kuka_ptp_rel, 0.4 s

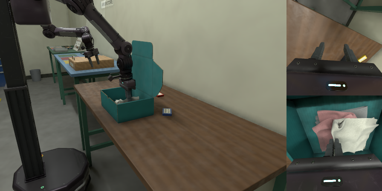R joints 60 60 -108 69 -39 0 101, 437 -459 67, 8 0 -100, 0 100 0, 4. L joints 16 41 -34 101 -72 -54 39, 444 213 163, 24 0 -97, 91 35 22, 55. Torso joints 944. Base. Camera 22 -1385 446, 45 83 -33, 88 -48 0

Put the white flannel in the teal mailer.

R: PTP_REL {A1 -2.00, A2 -1.97, A3 -0.13, A4 -5.43, A5 1.80, A6 2.80, A7 -1.67}
R: GRIP(4.7)
